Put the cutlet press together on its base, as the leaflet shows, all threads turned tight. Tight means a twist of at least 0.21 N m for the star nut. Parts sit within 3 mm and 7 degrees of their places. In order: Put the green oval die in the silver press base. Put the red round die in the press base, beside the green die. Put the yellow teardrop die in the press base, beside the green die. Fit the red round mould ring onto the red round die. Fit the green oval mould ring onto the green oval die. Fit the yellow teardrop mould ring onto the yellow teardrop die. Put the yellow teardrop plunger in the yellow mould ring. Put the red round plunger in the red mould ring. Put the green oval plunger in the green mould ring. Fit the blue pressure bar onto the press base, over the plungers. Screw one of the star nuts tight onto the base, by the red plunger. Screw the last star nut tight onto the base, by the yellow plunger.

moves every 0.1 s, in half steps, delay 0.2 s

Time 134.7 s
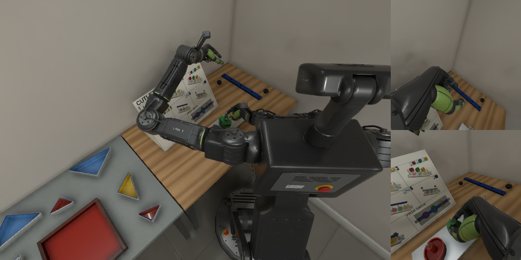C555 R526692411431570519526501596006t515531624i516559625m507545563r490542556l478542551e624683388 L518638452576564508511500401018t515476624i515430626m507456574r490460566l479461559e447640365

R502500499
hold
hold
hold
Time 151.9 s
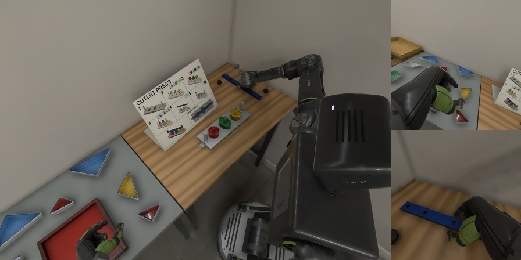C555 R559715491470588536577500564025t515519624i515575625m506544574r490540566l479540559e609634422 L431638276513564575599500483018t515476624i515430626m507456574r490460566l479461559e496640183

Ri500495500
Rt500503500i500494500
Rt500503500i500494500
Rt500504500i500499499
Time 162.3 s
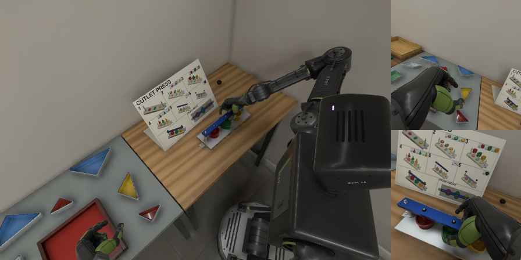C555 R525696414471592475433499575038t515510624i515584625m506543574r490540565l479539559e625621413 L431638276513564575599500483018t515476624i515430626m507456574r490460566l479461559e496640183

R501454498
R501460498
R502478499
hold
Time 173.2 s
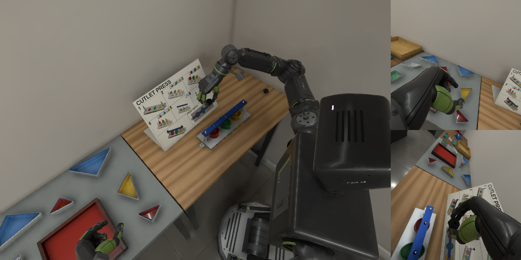C555 R503663410500600501410501456024t516526624i524563626m506566625r490543556l478541551e592641426 L431638276513564575599500483018t515476624i515430626m507456574r490460566l479461559e496640183

R486574435500472500500
R492572455500480500500
R498560476498490501500
R502538491498496501500
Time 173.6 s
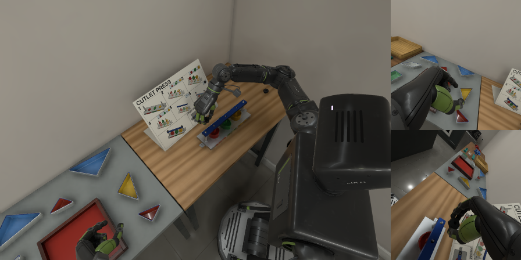C555 R498675393500600501425501434024t516526624i524563626m506566625r490543556l478541551e584648425 L431638276513564575599500483018t515476624i515430626m507456574r490460566l479461559e496640183

hold
hold
hold
R500498500
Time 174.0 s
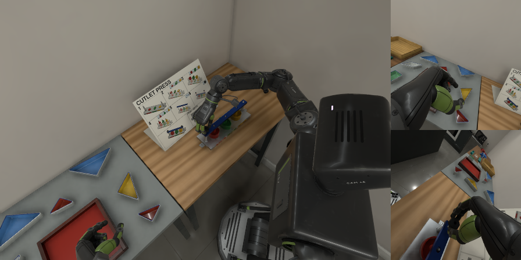C555 R498687388501600500430501429024t516526624i524563626m506566625r490543556l478541551e584652425 L431638276513564575599500483018t515476624i515430626m507456574r490460566l479461559e496640183

hold
R502500501
R502502506497500497500
R500506506496500495500
R501508502
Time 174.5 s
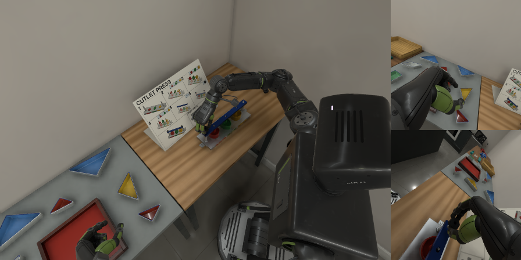C555 R497687388501600500430501429024t516526624i524563626m506566625r490543556l478541551e584652425 L431638276513564575599500483018t515476624i515430626m507456574r490460566l479461559e496640183

R502508499
R502508499
R502506499
R502504499
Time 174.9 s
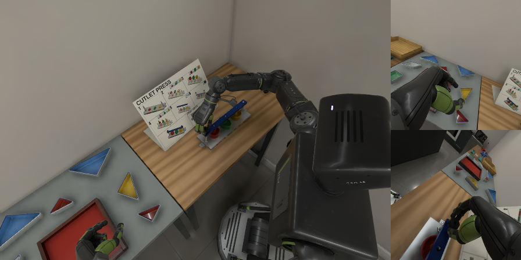C555 R497689389503600498430501429024t516526624i524563626m506566625r490543556l478541551e583652425 L431638276513564575599500483018t515476624i515430626m507456574r490460566l479461559e496640183

R502502499500520500500
R502500499500556500500
R504500499501582498500
R503500497501590498500
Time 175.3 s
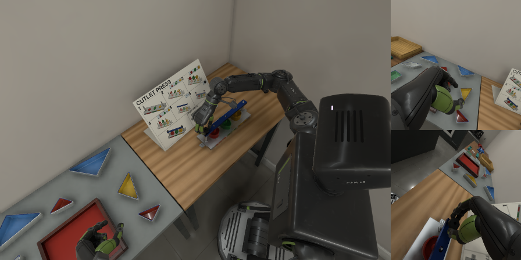C555 R497691389503600498422501437024t516525624i524563626m506565625r490543556l478541551e584652425 L431638276513564575599500483018t515476624i515430626m507456574r490460566l479461559e496640183

R503500497501590498500
R504500499501594498500e474526495
R504500499501600498500
R504498499502576499500
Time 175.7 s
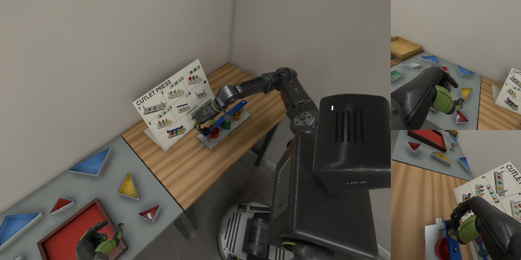C555 R497690389503600498400503499024t514526624i524563626m506566625r490543556l478541551e588650425 L431638276513564575599500483018t515476624i515430626m507456574r490460566l479461559e496640183

R504498499502536499500
hold
hold
R491496496502496501500t502508499i499495499m500496499
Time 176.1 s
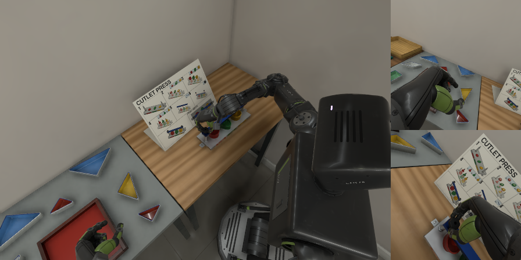C555 R497690389502600498409503542024t514526624i524563626m506566625r490543556l478541551e581656424 L431638276513564575599500483018t515476624i515430626m507456574r490460566l479461559e496640183

R477494492504492505500t501502500i500498500m500499500
R470494488504490505500t501500500i500503500m500502500
R474496482502490501500t500500499i501507500m500506500
R516498469500490500500t499501499i500506500m500506500
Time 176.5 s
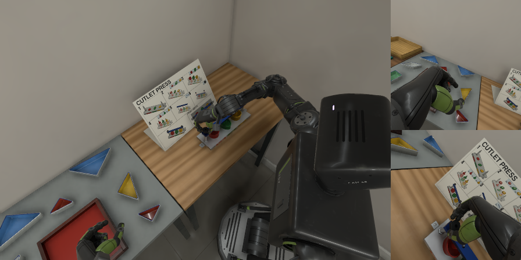C555 R495690388500600500408500539026t515521625i523561625m506564625r490543556l478541551e579657423 L432638276513564575599500483018t515476624i515430626m507456574r490460566l479461559e496640183

R560500463500490500500i500504500
R554500492500490500500t500501500i500505500r500499502l500499503
R523498525500490500500r500498506
R509500547499492498500r500498506
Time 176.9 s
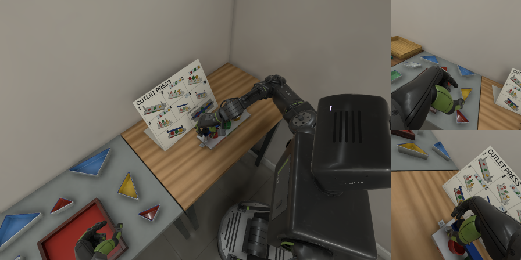C555 R497690382500600500406500533032t514522624i524567625m506570625r490543556l478541551e579658423 L431639276513564575599500483018t515476624i515430626m507456574r490460566l479461559e496640183

R512500561501494498500m498493499l500500502
R525502555501494498500m497488498r500500502
R527500545500492500500m498488498l501500502
R482500526500492500500i497488499
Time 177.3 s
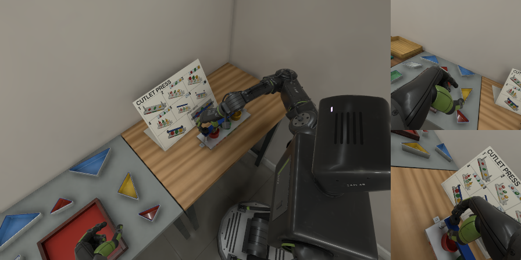C555 R501690390500600500403499525039t515523624i526578626m507576626r490541562l478540555e589651425 L431639276513564576599500483018t515476624i515430626m507456574r490460566l479461559e496640183

R436500509500492500500i498486499m500501500
R445500490500490500500m501503500l500499501
R485500475500490500500i500499500r500500502l500499502
R505498464500490500500t502502500i500502500
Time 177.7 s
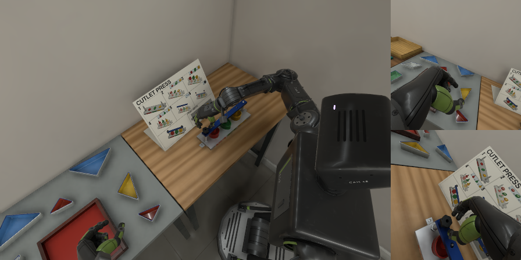C555 R495690395499600500402500519031t514522624i523569625m505568625r490541563l479540556e589652425 L432638276513564575599500483018t515476624i515430626m507456574r490460566l479461559e496640183

R503498458500490500500t506503500
R489496459500492500500t509505500i500502500
R486496464501492502500t509508499
R527500470501490502500t506509499
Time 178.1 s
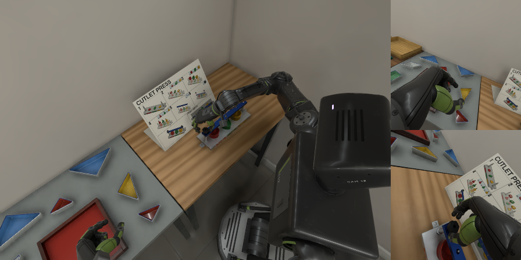C555 R495690388500600500401500511038t511517625i523570625m506570625r490541564l478539558e584655424 L432638277513565575599500483018t515476624i515430626m507456574r490460566l479461559e496640183

R571502479500490500500t501505499
R555498504500492500500t498500500r500499501l501500501
R512496530500492500500t497498500
R493498550499492498500t497498501
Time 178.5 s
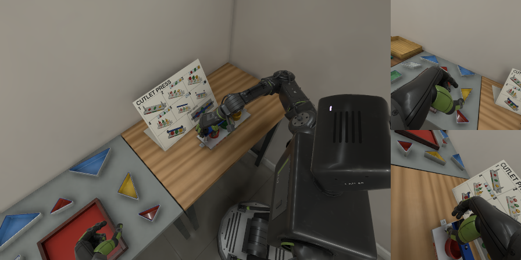C555 R501690382500600501400500504031t518525624i523571625m506571625r490541564l478539558e587653424 L431639276513564575599500483018t515476624i515430626m507456574r490460566l479461559e496640183

R496500561500492500500
R508502560500492500500m497490498
R512500551502494499500m498489498
R477500521502494499500i498490499
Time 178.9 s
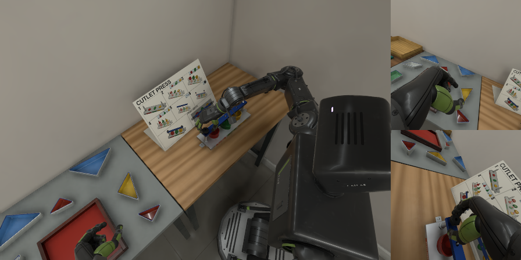C555 R500690390499600500400499496038t515523624i525577626m507576626r490540565l479539559e594648425 L431639275513564576599500483018t515476624i515430626m507456574r490460566l479461559e496640183

R439500490500492500500i499487499m501500500
R452498476500490500500m501503501
R493498473500490500500i500499500
R513498465500492500500i500502500
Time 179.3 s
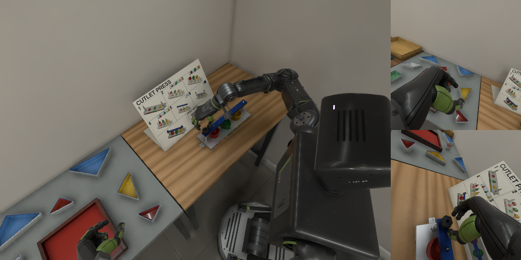C555 R495690394499600500400499492031t515523625i523570625m506568625r490540565l479539559e589651425 L432638276513565575599500483018t515476624i515430626m507456574r490460566l479461559e496640183

R513498457500492500500t506503500
R501498456500490500500t509505500
R498498461498490501500t509509499i500501500
R534500478498492501500t506510499
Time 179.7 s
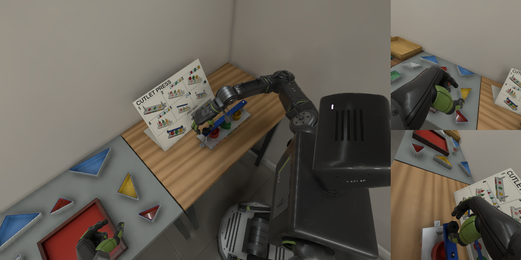C555 R495690388500600501401500485038t509517625i523570625m506571626r490540565l479539559e587653424 L432638277513565575599500483018t515476624i515430626m507456574r490460566l479461559e496640183

R572500499500492500500t501504499
R550498517500490500500t498499500
R506498529500490500500t497498500r500500501
R481500545500492500500
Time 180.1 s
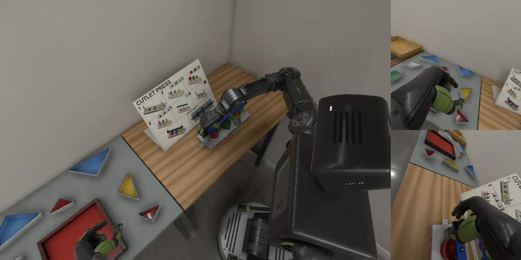C555 R503690384500600501403500477030t518525624i523570625m506571626r490540565l479539559e592650425 L431639276513564575599500483018t515476624i515430626m507456574r490460566l479461559e496640183

R478498558502492499500m498496498
R490500561502492499500t499499500m497491497
R497500551500494500500m498490497
R473500514500494500500i498491499m500496499
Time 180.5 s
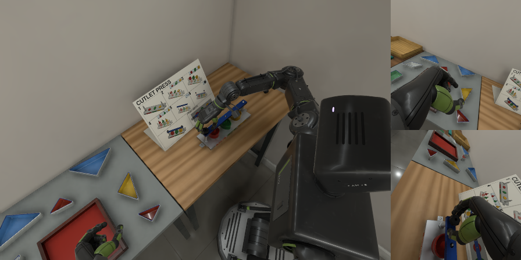C555 R499690391500600500405500469037t516524624i525576626m506575626r490540566l479539559e594648425 L431639275513564576599500483018t515476624i515430626m507456574r490460566l479461559e496640183

R445500474500492500500i499489499m501500501e420546497
R462498461502490499500m501502501e446532498
R502498470502490501500i500500501
R521498469501490502500i500502500
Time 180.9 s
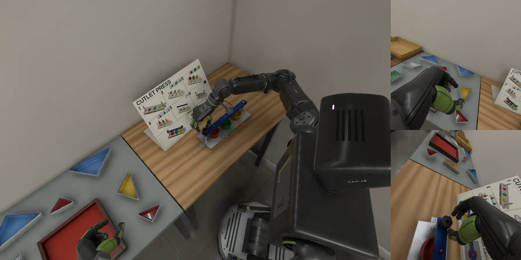C555 R492691392500600500407500463032t514522624i523569625m506569625r490540566l479539559e587652425 L432638276513565575599500483018t515476624i515430626m507456574r490460566l479461559e496640183

R522498461498490501500t506503500i500502500
R513498457498492501500t508506500
R504498462500492500500t509510500
R515498486500490500500t506511499
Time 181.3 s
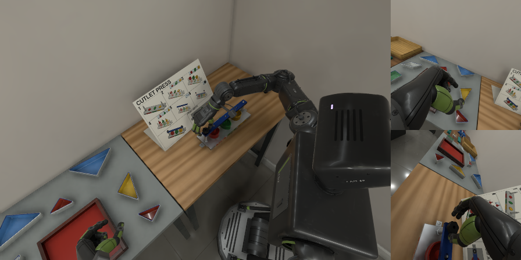C555 R496690386500600500410500457040t511515624i523570625m506571625r490540566l479539559e586652425 L432638277513565575599500483018t515476624i515430626m507456574r490460566l479461559e496640183

R532500510500492500500t503507499
R530498512500496500500t498500500
R516498506t497497500
hold
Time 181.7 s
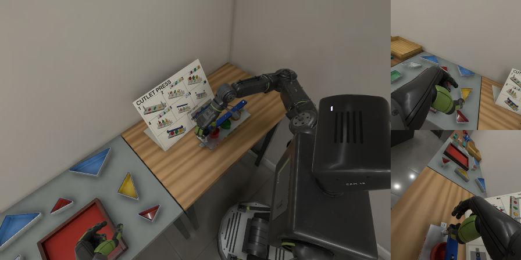C555 R499690384500600501413500451029t519527624i524570625m506571625r490540566l479539559e589651425 L431639276513564575599500483018t515476624i515430626m507456574r490460566l479461559e496640183

Rt498498500
hold
hold
hold
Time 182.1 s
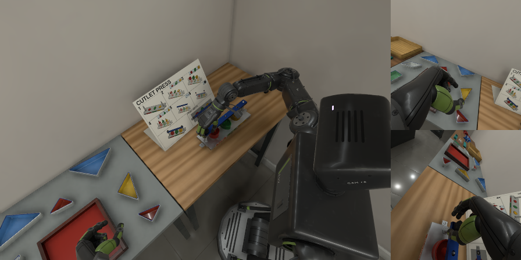C555 R500691385500600500413500451032t515523624i524570625m506571625r490540566l479539559e590650425 L431638276513564575599500483018t515476624i515430626m507456574r490460566l479461559e496640183

R504500501
hold
hold
hold
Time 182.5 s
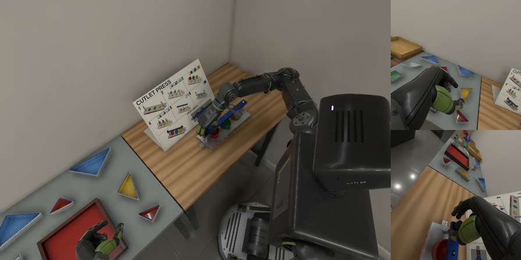C555 R500691385500600500413500451032t515523624i524570625m506571625r490540566l479539559e591650425 L431638276513564575599500483018t515476624i515430626m507456574r490460566l479461559e496640183

R523500502
R539498506
R516498514
R484498523
R468498536
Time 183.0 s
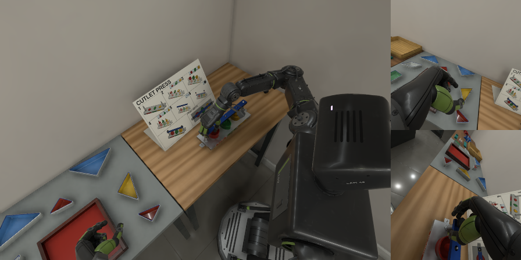C555 R504691385500600500413500451033t515523624i524570625m507572625r490540566l479539559e595646425 L431638276513564575599500483018t515476624i515430626m507456574r490460566l479461559e496640183

R469498552m498496499
R482500557m497491498
R492500548m498491498
R472500505i498491499m500498500
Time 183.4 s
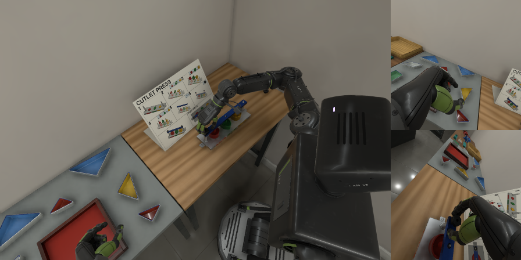C555 R499691391500600500413500450037t515523624i525574626m507576626r490540566l479539559e592649425 L431638275513564576599500483018t515476624i515430626m507456574r490460566l479461559e496640183

R452500461i499489499m501501501
R471498456i500496500
R507498471i501500500m500502500
R526498472t502502500i500502500m500501500
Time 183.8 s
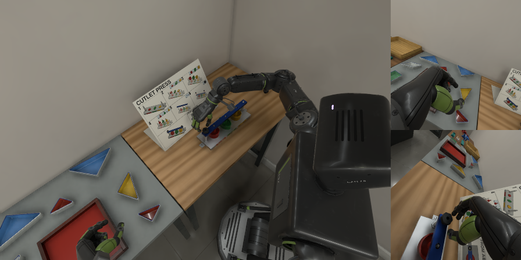C555 R493691393500600500413500451031t515523624i523570625m506569625r490540566l479539559e585654424 L432638277513565575599500483018t515476624i515430626m507456574r490460566l479461559e496640183

R525498464t506503501
R514498459t509505500
R508498462t509509500
R536498488t506510499
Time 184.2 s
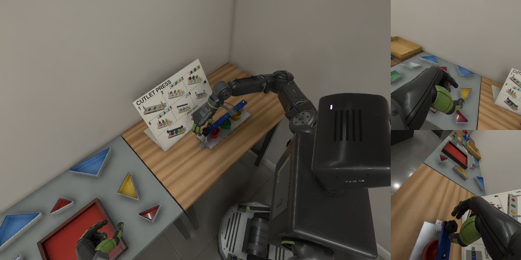C555 R495691388500600501413500451038t508517624i524570625m506571625r490540566l479539559e586653424 L431638277513565575599500483018t515476624i515430626m507456574r490460566l479461559e496640183

R567500517t501505500
R543500530t498500500
R498498530t497498500
R471498537
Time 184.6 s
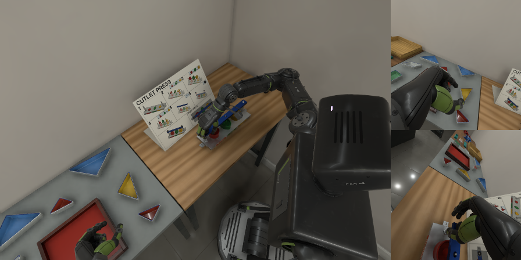C555 R503691385500600501413500451030t518525624i523570625m506571625r490540566l479539559e594648425 L431639276513564575599500483018t515476624i515430626m507456574r490460566l479461559e496640183

R466498551m498495499
R480500555t499499500m498490498
R490500548m499491498
R473500507i498491499m500498499
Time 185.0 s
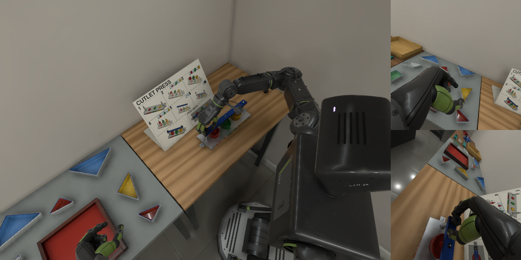C555 R500691391500600500413500450037t516523624i525574626m507577627r490540566l479539559e592650425 L431638275513564576599500483018t515476624i515430626m507456574r490460566l479461559e496640183

R453498463i499490499m500501500
R469498456
R507498471i501500500
R526498472t502502500i500502500m500501500
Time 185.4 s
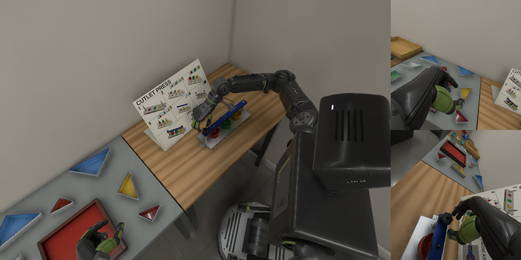C555 R493691393500600500413500451032t515523624i523570625m506569625r490540566l479539559e585654424 L432638277513565575599500483018t515476624i515430626m507456574r490460566l479461559e496640183

R525500464t506503500
R514498459t509505500
R508498462t509509499
R536500488t506510499
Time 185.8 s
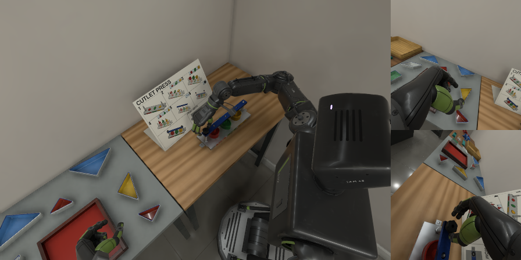C555 R495691387500600501413500451039t509516625i523570625m506571625r490540566l479539559e586654424 L432638277513565575599500483018t515476624i515430626m507456574r490460566l479461559e496640183

R567500517t501505499
R543498530t498500500
R495498528t497498500
R471500537
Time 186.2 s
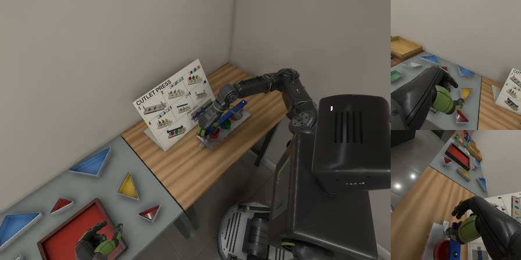C555 R503691385500600501413500451030t518525624i523571625m506571625r490540566l479539559e594649425 L431639276513564575599500483018t515476624i515430626m507456574r490460566l479461559e496640183

R468500550m498495499
R482500555m498491498
R490500548m499491498
R471500508i499491500m500497500e465518499
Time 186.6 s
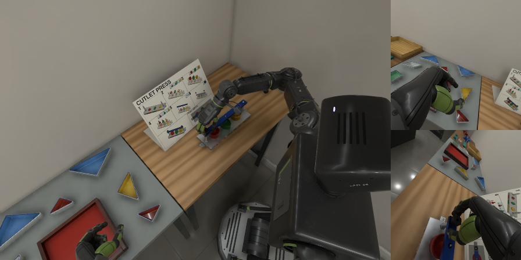C555 R500691391500600500413500450037t516524624i524574626m507577626r490540566l479539559e592650425 L431638275513564576599500483018t515476624i515430626m507456574r490460566l479461559e496640183

R451498464i499489499m500501500
R469496456i500496500m500502501
R507498471i500500499
R526498472t502502500i500502500
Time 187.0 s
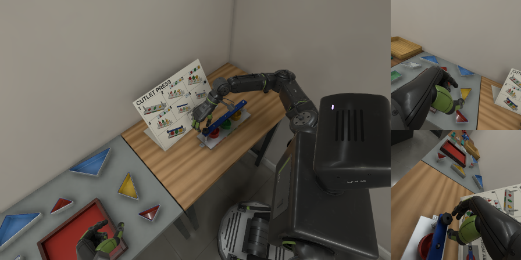C555 R493691393500600500413500451031t516523624i524570626m506569625r490540566l479539559e585654424 L432638277513565575599500483018t515476624i515430626m507456574r490460566l479461559e496640183

R527498464t506503501
R516498458t508506501
R508498462t509509500
R537500490t505510499
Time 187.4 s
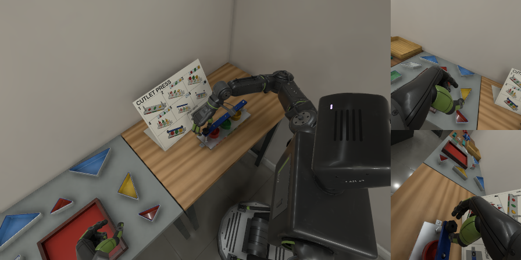C555 R495691388500600501413500451038t509517624i524570625m506571626r490540566l479539559e586653424 L431638277513565575599500483018t515476624i515430626m507456574r490460566l479461559e496640183

R567500517t501505499
R541498530t498500500
R496498530t497497500
R471500537m500498499
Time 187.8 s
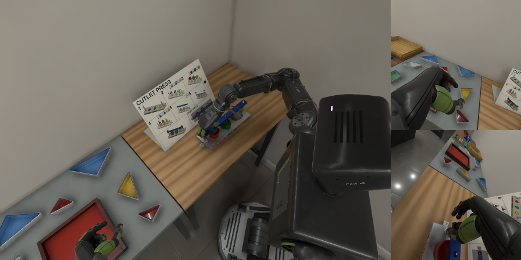C555 R501691384500600501413500451030t518525624i523570625m506571626r490540566l479539559e594648425 L431639276513564575599500483018t515476624i515430626m507456574r490460566l479461559e496640183

R467498553m498497499
R479500560m498491498
R491500552m499490497
R486498526i498491499m500496499
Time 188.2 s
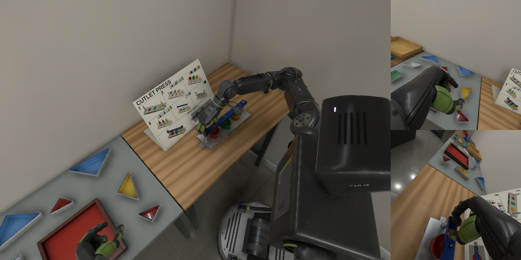C555 R500691390500600500413500450037t515523624i524574626m507577627r490540566l479539559e592649425 L431638275513564576599500483018t515476624i515430626m507456574r490460566l479461559e496640183

R476498496i498488499m500501500
R479498485i499493499
Ri500499500
Ri501502500
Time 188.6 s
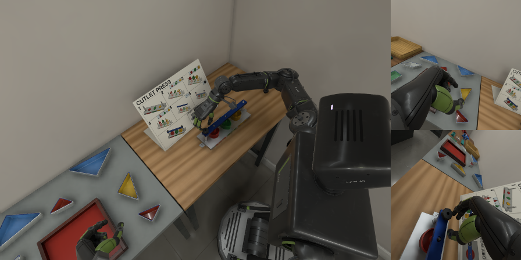C555 R497691397500600500413500451032t515523624i524572625m506568624r490540566l479539559e589652425 L431638277513564575599500483018t515476624i515430626m507456574r490460566l479461559e496640183

R500498500
R502498499500496500500
R507498494500484500500i500501500
R511498487500470500500
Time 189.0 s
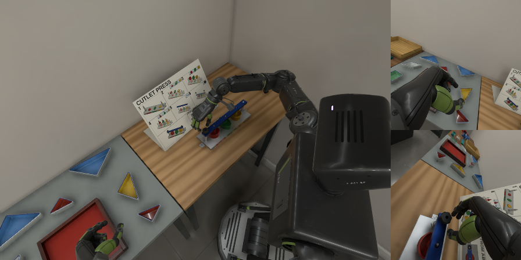C555 R494691395500600500413500451032t515523624i524569625m506570625r490540566l479539559e587653424 L431638276513564575599500483018t515476624i515430626m507456574r490460566l479461559e496640183

R512498482500464500500
R513498480500462500500
R513498480500462500500
R512498482500464500500
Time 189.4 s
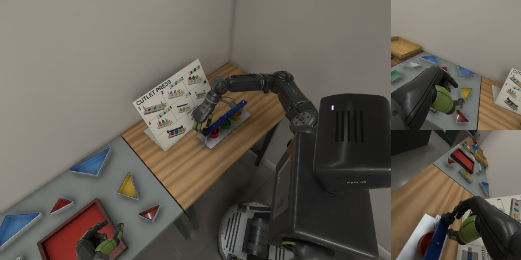C555 R496691393500600500424500435033t515523624i524572625m506570625r490540566l479539559e585654424 L431638276513564575599500483018t515476624i515430626m507456574r490460566l479461559e496640183

R509498489500478500500i500499500
hold
hold
hold
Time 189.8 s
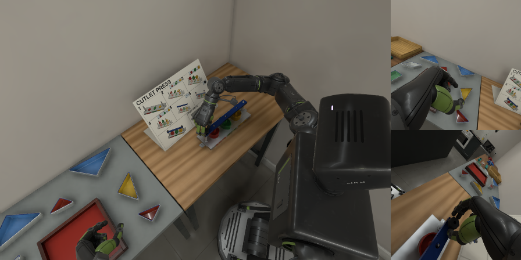C555 R498691389500600500441500419033t515523624i524571625m506570625r490540566l479539559e582656424 L431638276513564575599500483018t515476624i515430626m507456574r490460566l479461559e496640183

Rt500505500i500495500m500496500
hold
Ri500495500m500496500
Rt500499500m500501500
Rt501512497i499494498m500495498r500500499l500500499
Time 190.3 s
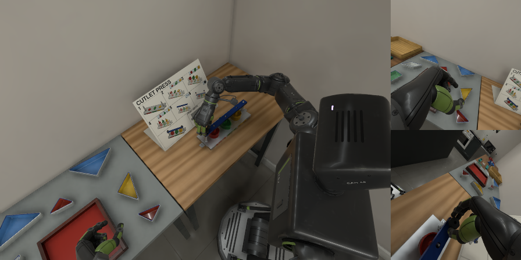C555 R498691389500600500441500419027t515526624i524567625m506568625r490540566l479539559e582656424 L431638276513564575599500483018t515476624i515430626m507456574r490460566l479461559e496640183

Rt502526491i498489496m500488495r500500497l500500497
Rt503530489i498486496m499486495
Rt502523492i499490497m499489496r500500497
Ri499489497r500500497l501500498
R500498500500504500500l501501498
R500498500500508500500r500500497l500501498
